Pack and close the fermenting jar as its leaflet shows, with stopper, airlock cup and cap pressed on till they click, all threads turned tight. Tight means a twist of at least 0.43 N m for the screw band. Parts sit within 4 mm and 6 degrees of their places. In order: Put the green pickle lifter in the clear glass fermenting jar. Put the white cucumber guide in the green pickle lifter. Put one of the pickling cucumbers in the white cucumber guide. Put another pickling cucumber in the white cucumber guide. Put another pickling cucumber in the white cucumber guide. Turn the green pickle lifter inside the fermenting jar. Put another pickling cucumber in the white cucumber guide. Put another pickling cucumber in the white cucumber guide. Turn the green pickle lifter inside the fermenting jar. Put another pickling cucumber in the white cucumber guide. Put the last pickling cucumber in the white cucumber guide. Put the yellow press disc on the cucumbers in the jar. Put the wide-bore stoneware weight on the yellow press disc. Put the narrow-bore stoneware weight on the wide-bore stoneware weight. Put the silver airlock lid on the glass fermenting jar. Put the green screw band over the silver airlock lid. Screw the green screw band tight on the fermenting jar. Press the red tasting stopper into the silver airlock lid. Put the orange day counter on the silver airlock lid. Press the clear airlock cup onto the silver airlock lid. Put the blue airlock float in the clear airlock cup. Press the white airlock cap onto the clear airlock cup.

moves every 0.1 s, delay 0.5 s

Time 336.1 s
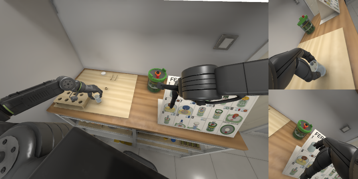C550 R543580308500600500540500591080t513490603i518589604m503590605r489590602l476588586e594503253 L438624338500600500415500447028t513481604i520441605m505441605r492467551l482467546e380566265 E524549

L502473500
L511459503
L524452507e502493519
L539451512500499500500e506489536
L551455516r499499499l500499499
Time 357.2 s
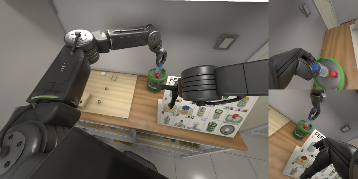C550 R543580307500600500540500591080t513490603i518589604m503590605r489590602l476588586e594503253 L541583375499600496418497442015t512476604i520448605m505448606r492464547l482465543e454538331 E524549

Lt501502500i500496500r500501505l500501504
Lm501496500r500501503l500501503
L500498498m501500500r500500502
L500492498r500500502l500500503
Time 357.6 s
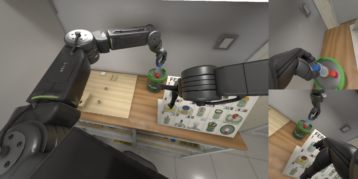C550 R543580307500600500540500591080t513490603i518589604m503590605r489590602l476588586e594503253 L541583375499600496418497442019t512478605i520446605m505447605r492464547l482465543e454538331 E524549

L500485498
L499485499
Lr500500502l500500501
Ll500500501
